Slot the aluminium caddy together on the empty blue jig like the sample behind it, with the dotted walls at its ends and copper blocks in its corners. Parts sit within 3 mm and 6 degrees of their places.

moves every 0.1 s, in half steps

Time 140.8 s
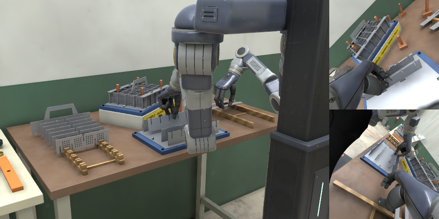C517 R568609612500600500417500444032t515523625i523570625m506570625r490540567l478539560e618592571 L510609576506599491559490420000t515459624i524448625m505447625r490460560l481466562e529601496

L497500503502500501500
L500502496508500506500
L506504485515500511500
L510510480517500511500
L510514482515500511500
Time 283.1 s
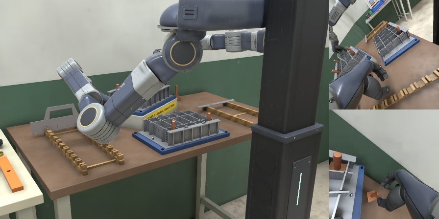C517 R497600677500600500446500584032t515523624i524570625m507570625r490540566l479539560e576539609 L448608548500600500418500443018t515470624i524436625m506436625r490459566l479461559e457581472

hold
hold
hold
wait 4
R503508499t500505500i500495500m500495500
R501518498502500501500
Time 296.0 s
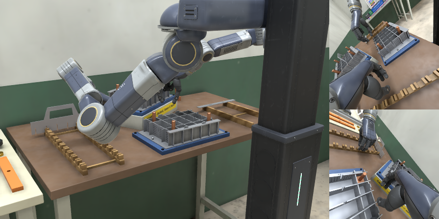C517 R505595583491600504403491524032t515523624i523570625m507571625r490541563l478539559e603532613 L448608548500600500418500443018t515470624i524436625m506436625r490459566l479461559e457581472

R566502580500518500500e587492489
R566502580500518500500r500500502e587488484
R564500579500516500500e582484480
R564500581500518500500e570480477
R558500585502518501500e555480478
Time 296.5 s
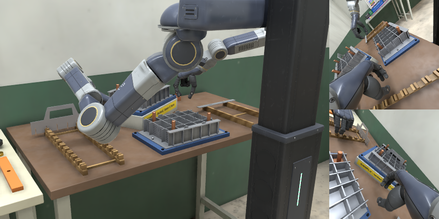C517 R524595608492600505409491541032t515523624i523570625m507571625r490540566l478539559e626528608 L448608548500600500418500443018t515470624i524436625m506436625r490459566l479461559e457581472

R547500589502518501500
R532500594500520500500
R517500598500520500500
R501502600500518500500e479496509
R490502600500518500500e468502515
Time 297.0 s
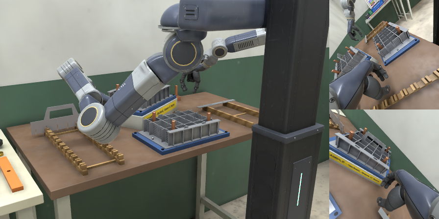C517 R529596632493600506417491555032t515523624i523570625m507571625r490540566l478539559e631526606 L448608548500600500418500443018t515470624i524436625m506436625r490459566l479461559e457581472

R484500600502518501500e458504517
R480498598502518501500
R480498600502518501500
R480498600501518503500e445518516
R480500598501518503500e439516516
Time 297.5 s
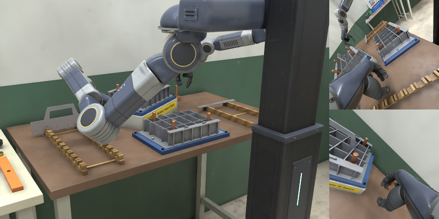C517 R523596663493600507429490570032t515523624i523570625m507571625r490540566l478539559e618529611 L448609548500600500418500443018t515470624i524436625m506436625r490459566l479461559e457582472

R480500598502518501500
R480500598502518501500
R480502598502518501500
R482502590502516501500
R484504578502514501500
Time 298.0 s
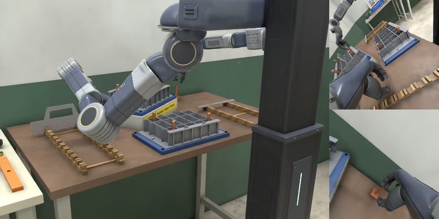C517 R518597689494600507441490580032t515523624i523570625m507571625r490540566l478539559e598536613 L448608548500600500418500443018t515470624i524436625m506436625r490459566l479461559e457581472

R489510558503512499500
R494520534503508499500
R498520514
R501510503
hold
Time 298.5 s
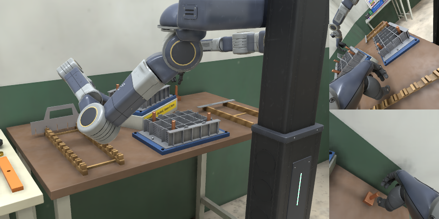C517 R516601697494599508445490583032t515523624i523570625m507571625r490540566l478539559e584541611 L448608548500600500418500443018t515470624i524436625m506436625r490459566l479461559e457581472

hold
hold
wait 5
R502498494
R503498493
hold
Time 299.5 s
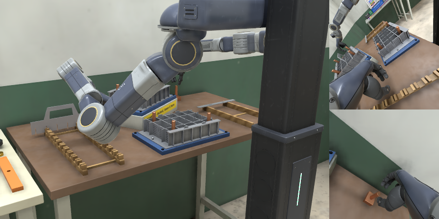C517 R516601696494599509445490583032t515523624i523570625m507571625r490540566l478539559e584541611 L448608548500600500418500443018t515470624i524436625m506436625r490459566l479461559e457581472

hold
hold
R502506496t500504500i500496500m500496500
R502516496t500505500i500495500m500495500
R502526496i500495500
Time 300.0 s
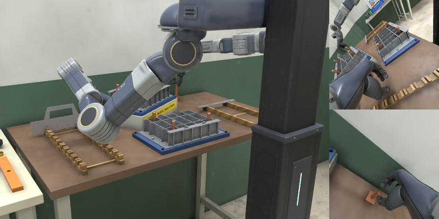C517 R516603696494599509445490583027t515526624i523567626m507568625r490540566l478539559e584542611 L448608548500600500418500443018t515470624i524436625m506436625r490459566l479461559e457581472

R502530496t500504500i500495500m500495500
R502528494t500504500i500495500m500495500
R504520495t500504500i500495500m500495500
R503510497t500504500i500494500m500495500
R502502496t500504500i500494500m500495500
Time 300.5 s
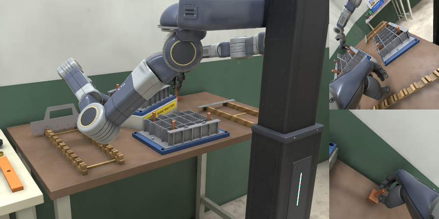C517 R516609696494599509445490583012t515532624i524559626m507560625r490540566l478539559e581546609 L448608548500600500418500443018t515470624i524436625m506436625r490459566l479461559e457581472

Rt500504500i500494500m500495500
Rt500504500i500494500m500495500
Rt500499500i500499499m500495500
Rt500505498i499496498m500498498
Rt501514495i498493497m499495497r500500498l501500498
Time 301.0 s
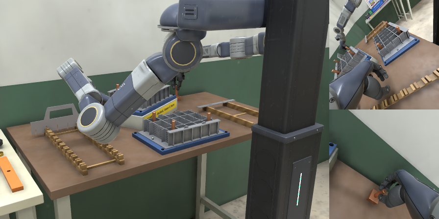C517 R516609696494599509445490583007t515533624i524556625m507556625r490540566l478539559e581546609 L448608548500600500418500443018t515470624i524436625m506436625r490459566l479461559e457581472

Rt502521492i498490496m499493495r500500497
Rt502516495i498492497m499494497l501500497
Ri498492497m500493497r500500497
Rr500500497l501500498
Rt502516495l500500498
Ri498491497r500500497l500500498
Rt502516494m499492496l500500498
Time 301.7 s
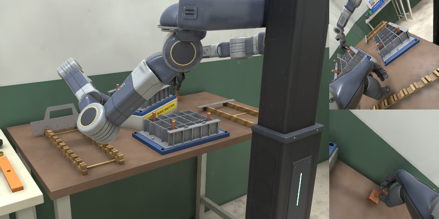C517 R516609696494599509445490583005t515536624i524555626m507556625r490540560l479540554e581546609 L448608548500600500418500443018t515470624i524436625m506436625r490459566l479461559e457581472

Rr500501498l502499502
hold
hold
Rr500500499l501499502
Rl501499502
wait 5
R502492494
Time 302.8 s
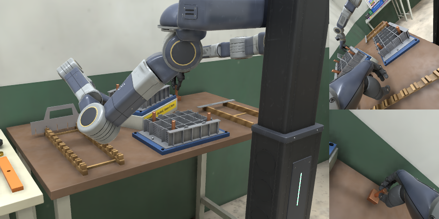C517 R516609696494599509445490583005t515536624i524555626m506556625r490541559l480537557e581546609 L448608548500600500418500443018t515470624i524436625m506436625r490459566l479461559e457581472

R502486494
R503474497
R502460496
R503440493e516466509
R503426488e521456513
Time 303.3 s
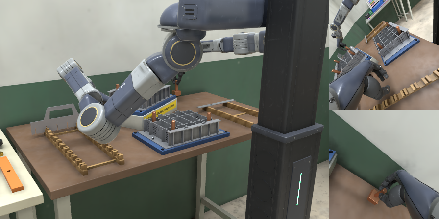C517 R516600696495599509445490583005t515536624i524555626m506556625r490541559l480537557e585542611 L448608548500600500418500443018t515470624i524436625m506436625r490459566l479461559e457581472

R505424478e535452510
R508430464e546450510
R513440449
R515452433502498501500
R518470416503498499500
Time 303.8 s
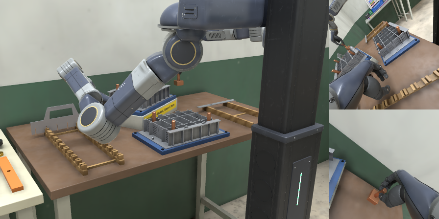C517 R519584684494599510444488582005t515536624i524555626m506556625r490541559l480537557e600528613 L448608548500600500418500443018t515470624i524436625m506436625r490459566l479461559e457581472

R519484404503500499500e560454493
R520494396503500499500e550452489
R520498396503498499500e545458486
R520498396503498499500
R518498395501498498500e536494491
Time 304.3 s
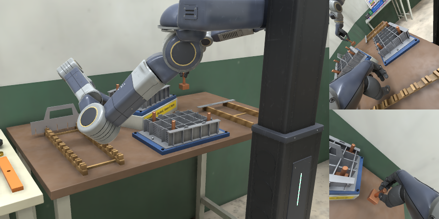C517 R524584659495599514443486581005t515536624i524555626m506556625r490541559l480537557e616516610 L448608548500600500418500443018t515470624i524436625m506436625r490459566l479461559e457581472

R516498396501498498500e530512495
R513498397503498499500e521508496
R509498395503500499500e508498497
R507496395503500497500e496496500
R503496395503498497500e483498504
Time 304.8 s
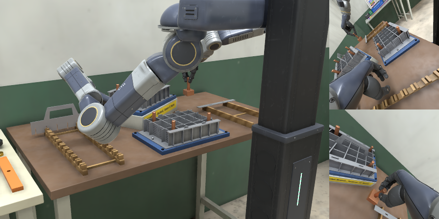C517 R528584628496599517443484580005t515536624i524555626m506556625r490541559l480537557e621516608 L448608548500600500418500443018t515470624i524436625m506436625r490459566l479461559e457581472

R499496395503498499500e475498507
R496498396503498499500e455502509
R496498396503498497500e441504512
R494500400503498497500e432504513
R494506406e424508509
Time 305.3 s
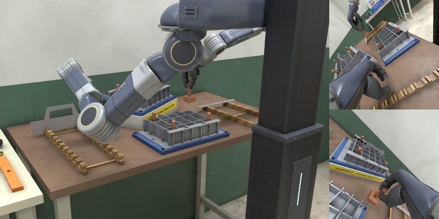C517 R526585601497598520441482579005t516536624i524555626m506556625r490541559l480537557e609516611 L448608548500600500418500443018t515470624i524436625m506436625r490459566l479461559e457581472

R497510420503500499500e427514508
R499512436503500499500e435516505
R499512456e450516501
R501514472e466514499
R502510486
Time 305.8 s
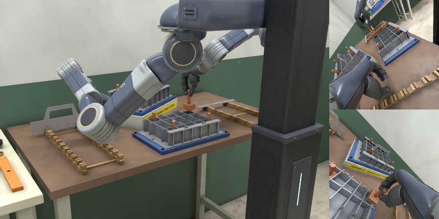C517 R526589588497598521441482579005t516536624i524555626m506556625r490541559l480537557e594520612 L448608548500600500418500443018t515470624i524436625m506436625r490459566l479461559e457581472

R502506494
R502502496
hold
R503498499
hold
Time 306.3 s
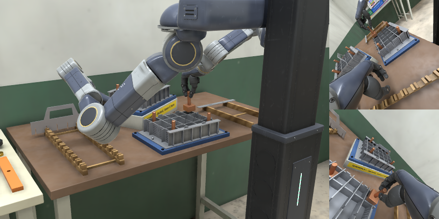C517 R526590588497598521441482579005t516536624i524555626m506556625r490541559l480537557e593521612 L448608548500600500418500443018t515470624i524436625m506436625r490459566l479461559e457581472

hold
hold
hold
hold
hold
R502498501
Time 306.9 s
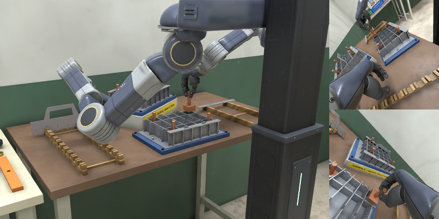C517 R526590588497598521441482579005t516536624i524555626m506556625r490541559l480537557e593521612 L448608548500600500418500443018t515470624i524436625m506436625r490459566l479461559e457581472

hold
hold
hold
R501496498503498499500
R501498498504496500500
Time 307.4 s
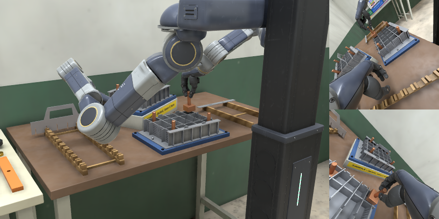C517 R526590588498598521441482578005t516536624i524555626m506556625r490541559l480537557e593521612 L448608548500600500418500443018t515470624i524436625m506436625r490459566l479461559e457581472

R501500498506494502500
R502500496506494502500
R502500494506492500500
R502500496506492500500
R501500498506494502500
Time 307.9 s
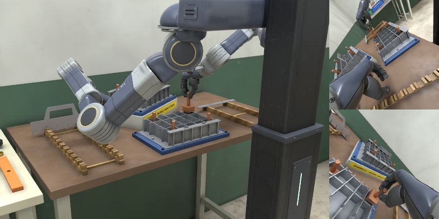C517 R525591588495596527436477573005t516536624i524555626m506556625r490541559l480537557e592521612 L448608548500600500418500443018t515470624i524436625m506436625r490459566l479461559e457581472

R501500498
R503502497502498501500
R503504497
R502502494
R499500491
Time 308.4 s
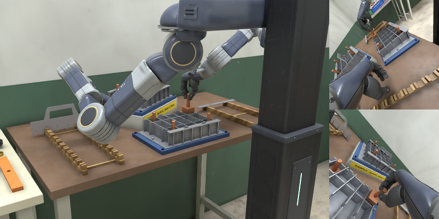C517 R525592587494596528435475572005t516536624i524555626m506556625r490541559l480537557e592522612 L448608548500600500418500443018t515470624i524436625m506436625r490459566l479461559e457581472

R501500492
R502502496497500501500
R503506503490500502500
R505510513483502504500e547496502
R506518516481500503500
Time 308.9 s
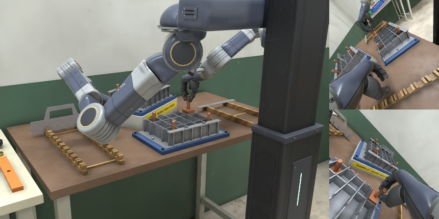C517 R525595589493598519436481574005t516536624i524555626m506556625r490541559l480537557e596523613 L448608548500600500418500443018t515470624i524436625m506436625r490459566l479461559e457581472

R505526515486500503500
R503532508490500502500
R504532502
R503524499e496514500
R502516496
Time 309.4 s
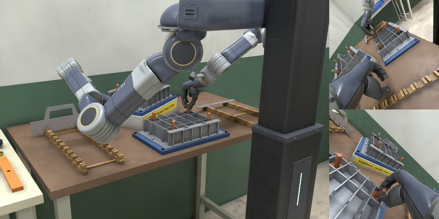C517 R525603590492599513436485575005t516536624i524555626m506556625r490541559l480537557e601528613 L448608548500600500418500443018t515470624i524436625m506436625r490459566l479461559e457581472

R502510496
R503506499
hold
hold
hold
R501502498t501508497i499495498m500496498l500499501
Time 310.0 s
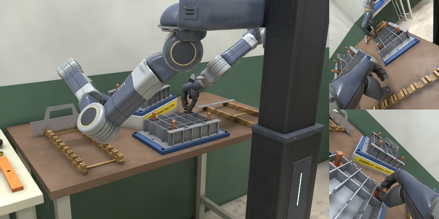C517 R525605590492599513436484575005t516536624i524555626m506556625r490541559l480537557e601529613 L448608548500600500418500443018t515470624i524436625m506436625r490459566l479461559e457581472

Rt500501500i500499500m500499500l500500501
R503500497t500499500i500502500m500502500l500501500
R503498499t500497500i500503500m500503500l500501500
R501498498t500496500i500504500m500504500
R501494498t500492500i500511500m500508500r500500502
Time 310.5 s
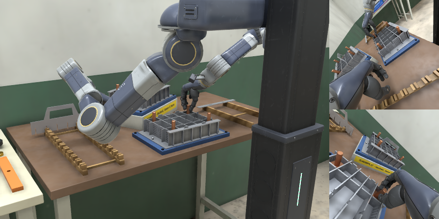C517 R525605590492599513436484575011t515533624i524558626m506559625r490541558l479538558e601529613 L448608548500600500418500443018t515470624i524436625m506436625r490459566l479461559e457581472

R503484499t500489500i500514499m500512500r500500503l500501501
R506470502t500492500i500510499r500500504
R517456522r500500504e541452496
R528452547498502499500l500501501
R542470570494504498500
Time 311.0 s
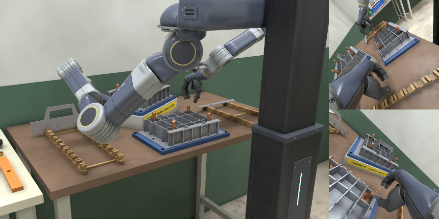C517 R528596595492599513436485575033t515523624i524571625m506571625r491541563l479539559e609521612 L448608548500600500418500443018t515470624i524436625m506436625r490459566l479461559e457581472

R549492584494504498500r500500502
R554504588494504498500e597496469
R553508590494504498500e583500468
R553508590494504498500e572506467
R554510588496504498500e563508470
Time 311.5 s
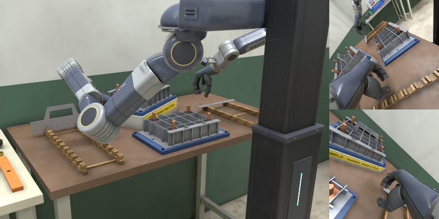C517 R544597622496600507439492579033t515523624i524571625m506571625r491541565l479539560e634518604 L448608548500600500418500443018t515470624i524436625m506436625r490459566l479461559e457581472

R552510587496504498500e541496476
R552512589494504498500e525486482
R552510589494504498500e521502487
R552510587497504497500e516506492
R553514585497504497500r500500501
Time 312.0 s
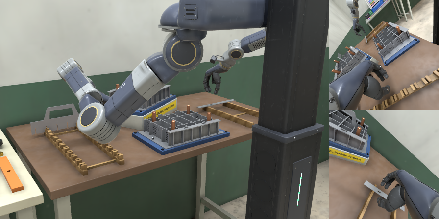C517 R558600646499600503442497581033t515523624i524571625m506571625r491541565l479539560e642517599 L448608548500600500418500443018t515470624i524436625m506436625r490459566l479461559e457581472

R550520582496502498500
R538540564496502498500
R525558543e484538517
R513554521e485536515
R505538504
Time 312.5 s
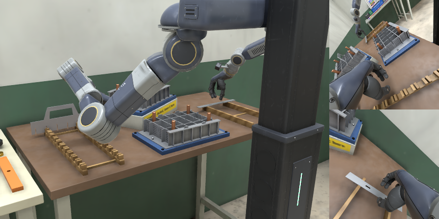C517 R565611659500600500443500582033t515523624i524571625m506571625r491541566l479539560e640523601 L448608548500600500418500443018t515470624i524436625m506436625r490459566l479461559e457581472

R502520496
hold
hold
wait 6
R499498497
hold
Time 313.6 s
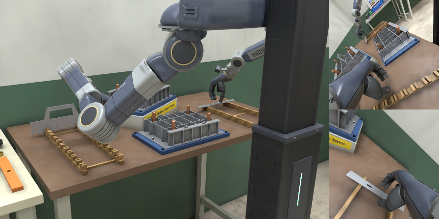C517 R565614659500600500443499582033t515523624i524571625m506571625r491541566l479539560e640525601 L448608548500600500418500443018t515470624i524436625m506436625r490459566l479461559e457581472

hold
hold
R501506498
R501514498
R499518497
R499516497
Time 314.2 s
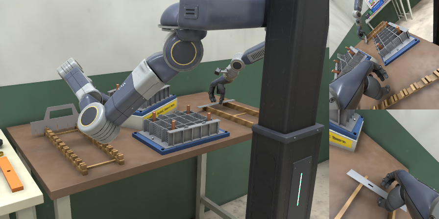C517 R565617659500600500443499582033t515523624i524571625m506571625r491541566l479539560e640527602 L448608548500600500418500443018t515470624i524436625m506436625r490459566l479461559e457581472

R499510497
hold
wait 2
Rt500504500i500496500m500495500
hold
Ri500496500
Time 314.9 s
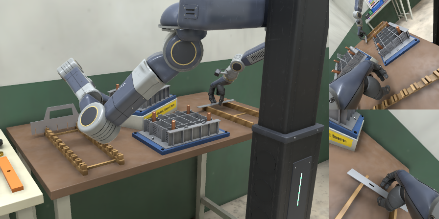C517 R565618659500600500443499582028t515525624i524568625m506568625r491541566l479539560e640529602 L448608548500600500418500443018t515470624i524436625m506436625r490459566l479461559e457581472

Rt500503500i500496500m500495500
Rt500503500i500496500m500495500
Ri500496500
Rt500503500i500496500m500495500
Rt500503500i500496500m500495500
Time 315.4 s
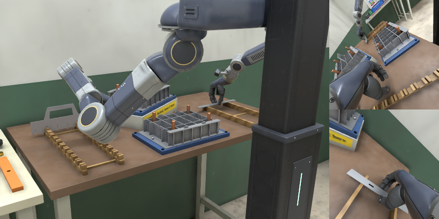C517 R565618659500600500443499582019t515529624i524563625m506562625r491541566l479539560e640529602 L448608548500600500418500443018t515470624i524436625m506436625r490459566l479461559e457581472

R501498498t500503500i500496500m500498500
R501494498t500499500i500495500m500501499
R501482498t500504499i499499499m500497498
R500466494498500499500t500508498i499498499m500495498r499500498l500500498
R493446475t500508498i499499499r499500497e500458496
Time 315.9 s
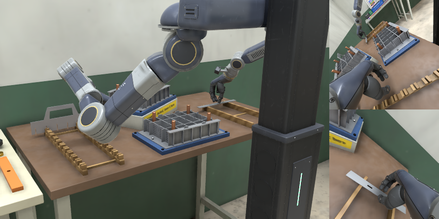C517 R565614659500600500443500582011t516532624i523558625m506558624r490541566l479539559e640526601 L448608548500600500418500443018t515470624i524436625m506436625r490459566l479461559e457581472

R485436453499500497500t500507498i500498499m500496499l500500497e505444489
R484450445t499500502i500498501m500498502r500500502l500500501
R492478468498500499500
R498496490t500499502i500498501m500498501
Rt500504500i500495500m500496500
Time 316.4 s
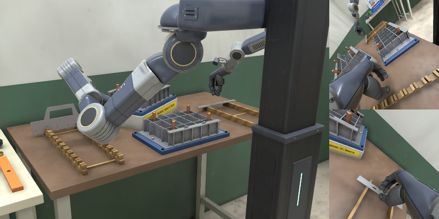C517 R562605650501600499443501582005t515535625i523556625m506554626r490540566l478539559e641518599 L448608548500600500418500443018t515470624i524436625m506436625r490459566l479461559e457581472

Rt500506500i500495500
Ri500495500
R502500501t500495500i500507500m500509500
R508506512502502501500t500485500i500517500m500518500
R515514526t500483500m500519500
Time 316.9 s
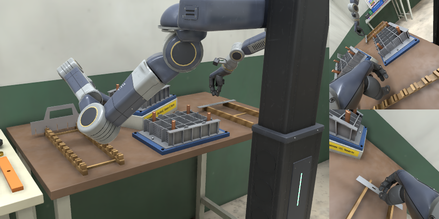C517 R562605651501600499443501582008t515535625i524558626m506559625r490540566l478539559e641519599 L448608548500600500418500443018t515470624i524436625m506436625r490459566l479461559e457581472

R520524535502502501500i500513500
R517532533
R509534519
R504526506e492520508
R503512499e497506503
